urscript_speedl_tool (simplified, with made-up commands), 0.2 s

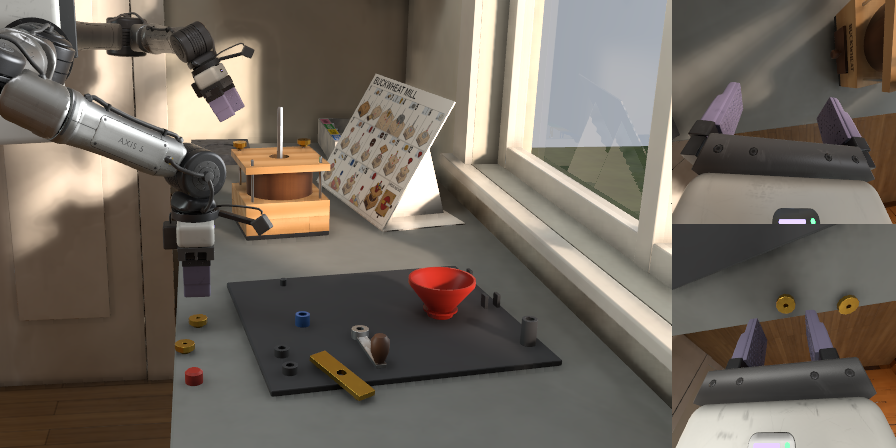R -200 491 1266, 0 100 0, 14 0 -99, 50. L -233 363 2020, 50 87 -6, -11 0 -99, 94. Base. Camera 563, 1 30 95, 100 -2 0

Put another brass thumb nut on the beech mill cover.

right: speedl(in_tool([-0.008, 0.010, 0.077, 0.01, -0.01, -0.04]), a=5)
right: rq_move(120)
left: speedl(in_tool([0.000, 0.000, 0.000, 0.00, 0.00, 0.00]), a=5)
left: rq_move(0)
set_base([0.000, 0.000, 0.00])
